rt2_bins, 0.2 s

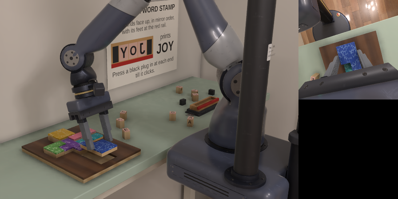R 307 261 60, -31 -3 -95, -7 100 -1, 54. Camera -434 845 496, 66 -68 -32, -72 -70 1

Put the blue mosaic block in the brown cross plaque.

0 128 129 127 129 129 127 144
